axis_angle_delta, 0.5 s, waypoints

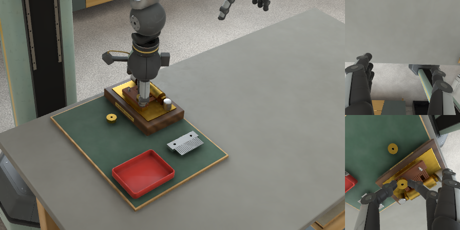R 458 22 80, -10 5 -99, -87 47 11, 19, tips 0 -20 144, 23 89 140, 0 17 146, -23 88 140. L 375 416 178, 0 0 -100, 0 -100 0, 126, tips 0 76 145, 23 -74 147, 0 -74 147, -23 -74 147. Base. Camera 1219 -528 830, -57 50 -65, 59 80 8

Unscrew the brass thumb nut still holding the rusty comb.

right position: 0.0 0.1 0.1; rotation: 0.02 -0.08 1.00 67.1; gripper: 0.4; thumb: 0.0 0.8 -0.3; index: 0.0 -0.6 0.3; middle: 0.0 -1.3 -0.5; ring: 0.0 -0.6 0.4
left position: 0.0 0.0 0.0; rotation: -0.99 -0.11 0.04 0.1
base: 0.0 0.0 0.0
